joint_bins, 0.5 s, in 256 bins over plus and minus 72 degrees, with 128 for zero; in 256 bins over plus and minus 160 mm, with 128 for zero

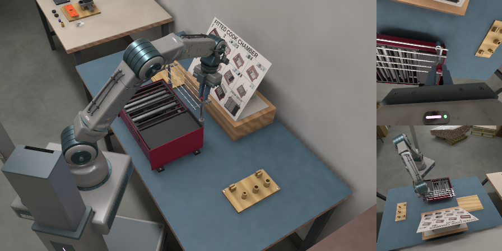R joints 61 37 28 83 -18 78 3, 436 -362 280, -21 12 -97, -55 -84 1, 14. Torso joints 542. Base. Camera -607 -519 1252, 66 14 -74, 20 -98 0

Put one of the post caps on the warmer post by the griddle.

128 129 127 129 128 126 128 0 128 128 128 128
